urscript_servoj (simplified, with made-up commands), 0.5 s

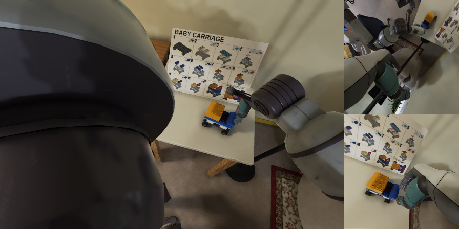R joints 88 12 -90 114 43 -82 65, 488 226 900, -14 -10 -98, 79 59 -17, 27, tips 22 34 153, 30 82 154, 6 82 155. L joints 21 131 19 121 -42 43 58, 613 270 1408, 90 -3 -44, 36 63 69, 53, tips 22 -8 153, 21 -108 154, 9 -54 93. Torso joints 496. Base. Head 67 62. Camera 130 60 1445, 18 44 -88, 92 -38 0
right: servoj([1.5342, 0.2139, -1.5722, 1.9869, 0.7579, -1.4331, 1.1269])
right: rq_move(197)
right: set_thumb([0.022, 0.034, 0.153])
right: set_index([0.030, 0.082, 0.154])
right: set_middle([0.006, 0.082, 0.155])
left: servoj([0.3734, 2.2918, 0.3243, 2.1124, -0.7384, 0.7475, 1.0112])
left: rq_move(141)
left: set_thumb([0.022, -0.008, 0.153])
left: set_index([0.021, -0.108, 0.154])
left: set_middle([0.009, -0.054, 0.093])
set_torso([0.496])
set_base([0.000, 0.000, 0.0000])
set_head([1.1777, 1.0752])

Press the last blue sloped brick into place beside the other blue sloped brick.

right: servoj([1.4856, 0.1535, -1.5496, 1.9628, 0.6920, -1.6582, 1.4610])
right: set_index([0.030, 0.082, 0.155])
right: set_middle([0.006, 0.082, 0.154])
left: servoj([0.3747, 2.2910, 0.3243, 2.1123, -0.7384, 0.7482, 1.0109])
left: set_index([0.021, -0.109, 0.154])
set_base([0.000, 0.000, -0.0002])
